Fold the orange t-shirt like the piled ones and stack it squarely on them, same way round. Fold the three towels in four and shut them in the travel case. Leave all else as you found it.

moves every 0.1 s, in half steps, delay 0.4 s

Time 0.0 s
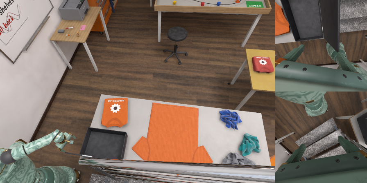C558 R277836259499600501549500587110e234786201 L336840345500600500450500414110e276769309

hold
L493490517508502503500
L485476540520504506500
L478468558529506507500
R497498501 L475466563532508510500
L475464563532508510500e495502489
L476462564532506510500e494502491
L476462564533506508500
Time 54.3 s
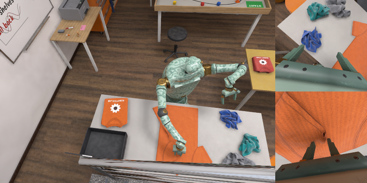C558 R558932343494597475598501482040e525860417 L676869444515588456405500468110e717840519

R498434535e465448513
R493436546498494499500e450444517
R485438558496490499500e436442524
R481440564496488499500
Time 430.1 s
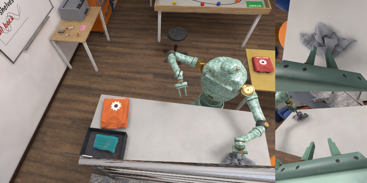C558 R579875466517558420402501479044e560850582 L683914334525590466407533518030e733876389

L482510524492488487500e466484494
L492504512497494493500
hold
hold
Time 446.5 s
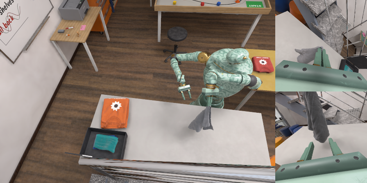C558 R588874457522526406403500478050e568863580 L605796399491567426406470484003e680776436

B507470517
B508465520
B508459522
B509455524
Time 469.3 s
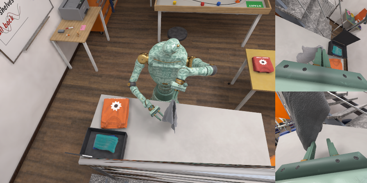C558 R528902421569514429428500431036e450893521 L542796415465567434407469518003e623788475

hold
hold
hold
hold
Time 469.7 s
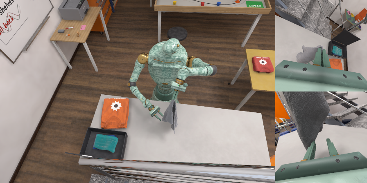C558 R528902421569514429428500431036e450893521 L542796415465567434407469518003e623788475

hold
hold
hold
hold
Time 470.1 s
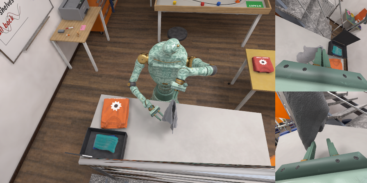C558 R528902421569514429428500431036e450893521 L542796415465567434407469518003e623788475

hold
hold
hold
hold
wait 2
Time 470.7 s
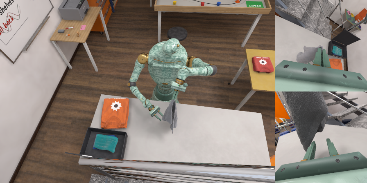C558 R528902421569514429428500431036e450893521 L542796415465567434407469518003e623788475

hold
hold
hold
hold
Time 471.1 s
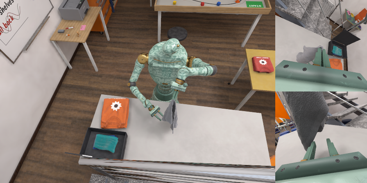C558 R528902421569514429428500431036e450893521 L542796415465567434407469518003e623788475

hold
hold
hold
hold
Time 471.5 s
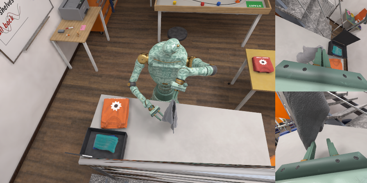C558 R528902421569514429428500431036e450893521 L542796415465567434407469518003e623788475

hold
hold
hold
hold
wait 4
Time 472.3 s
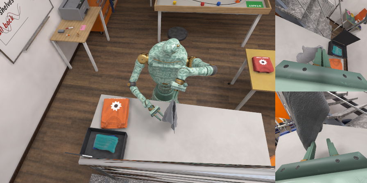C558 R528902421569514429428500431036e450893521 L542796415465567434407469518003e623788475

hold
hold
hold
hold
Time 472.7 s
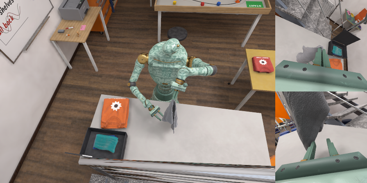C558 R528902421569514429428500431036e450893521 L542796415465567434407469518003e623788475

hold
hold
hold
hold
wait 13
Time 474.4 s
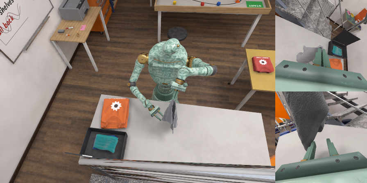C558 R528902421569514429428500431036e450893521 L542796415465567434407469518003e623788475

hold
hold
hold
hold
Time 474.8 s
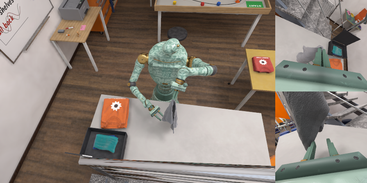C558 R528902421569514429428500431036e450893521 L542796415465567434407469518003e623788475

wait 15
R502500504 L501498506 B502500500
R502500511 L502498511 B505500500
R503500517 L503500517 B508500500
R504500519 L504500519 B510500500
R504498522 L505498525 B512500500
R505500528 L504498529 B514500500
R504500529 L506498531 B515500500
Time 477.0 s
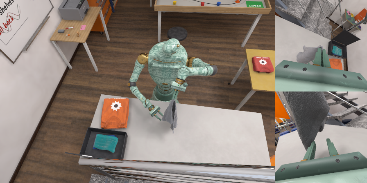C558 R528902421569514429428500431036e450894521 L542795415465567434407469518003e624788474

R505500528 L505500528 B514500500
R505498525 L505500525e512488515 B513500500
R506498523 L503498524 B511500500
R504498519 L504498519 B509500500
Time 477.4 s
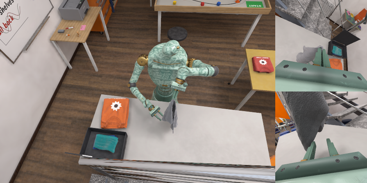C558 R528902421569514429428500431036e450896521 L542795415465567434407469518003e625787471

R502500511 L502498511 B505500500
R501498506 L501498506
hold
R501498503
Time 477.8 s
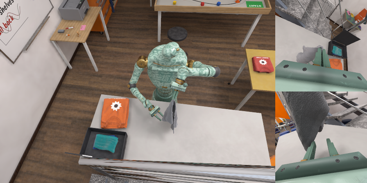C558 R528902421569514429428500431036e450899520 L542796415465567434407469518003e627785468

hold
hold
hold
hold
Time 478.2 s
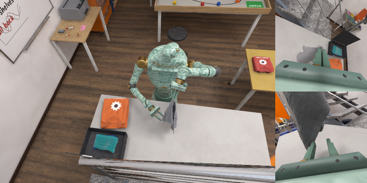C558 R528902421569514429428500431036e450900520 L542795415465567434407469518003e627785468

hold
Re508506506
Re519514511
R503500499498498499506e517510507
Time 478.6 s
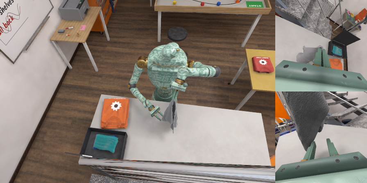C558 R528902421569514429428500431036e450900520 L542796415465567434407469518003e627785468

R504502493498490496500e494490484
R498508482496486495500e476474464
R495510475494486494500e476472460
R493508474493488493500e493482467
